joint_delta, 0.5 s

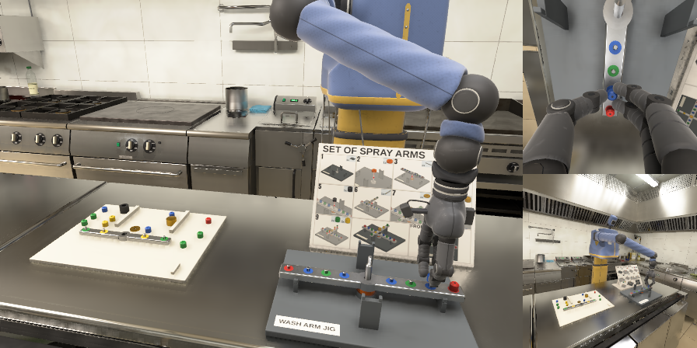R joints 89 8 -113 71 -68 6 -24, 868 46 98, 0 0 -100, -100 3 0, 7, tips 0 -15 177, 15 14 179, -15 14 178. Torso joints 901. Base. Camera 1563 -193 565, -92 -17 -36, -18 98 0

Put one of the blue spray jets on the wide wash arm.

R492498497494506496497493t500503499i500497499m500499500 B500500500
